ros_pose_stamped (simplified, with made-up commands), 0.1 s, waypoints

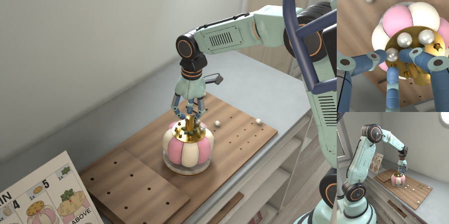R 470 -2 172, 0 0 -100, -49 87 1, 20, tips 0 -18 146, 16 9 147, -16 9 146. Base. Camera -87 742 970, 50 -58 -65, -75 -67 2
pose: {position: {x: 0.4698, y: -0.0015, z: 0.1724}, orientation: {x: 0.251, y: -0.968, z: -0.002, w: 0.002}}
gripper: {position: 0.0205}
thumb: {thumb_x: 0.0000, thumb_y: -0.0181, thumb_z: 0.1464}
index: {index_x: 0.0159, index_y: 0.0087, index_z: 0.1467}
middle: {middle_x: -0.0160, middle_y: 0.0091, middle_z: 0.1464}
base: {forward: 0.0000, left: 0.0000, turn_left: 0.000}

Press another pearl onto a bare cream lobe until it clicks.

pose: {position: {x: 0.4707, y: -0.0021, z: 0.1704}, orientation: {x: 0.242, y: -0.970, z: -0.003, w: 0.002}}
gripper: {position: 0.0062}
thumb: {thumb_x: 0.0000, thumb_y: -0.0141, thumb_z: 0.1463}
index: {index_x: 0.0109, index_y: 0.0067, index_z: 0.1467}
middle: {middle_x: -0.0120, middle_y: 0.0071, middle_z: 0.1464}
base: {forward: 0.0004, left: -0.0006, turn_left: 0.000}
